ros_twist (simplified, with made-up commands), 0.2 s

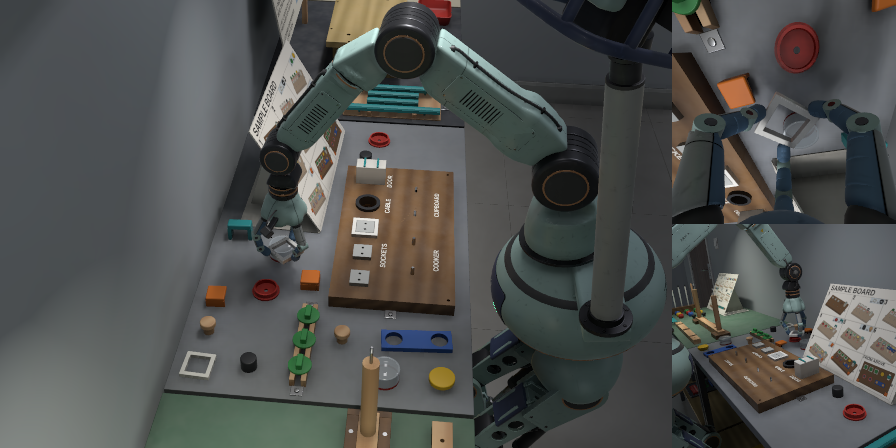R 500 -49 816, 0 0 -100, 73 -69 0, 58, tips 0 -31 146, 34 19 146, -34 19 146. Base. Camera 263 1241 1982, 8 -76 -64, -99 -10 0

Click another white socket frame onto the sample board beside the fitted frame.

twist: {linear: {x: -0.254, y: -0.057, z: 0.048}, angular: {x: -0.01, y: 0.01, z: -1.40}}
gripper: {position: 0.043}
thumb: {thumb_x: 0.000, thumb_y: 0.000, thumb_z: 0.000}
index: {index_x: 0.000, index_y: 0.000, index_z: 0.000}
middle: {middle_x: 0.000, middle_y: 0.000, middle_z: 0.000}
cmd_vel: {linear: {x: 0.000, y: 0.000}, angular: {z: 0.00}}
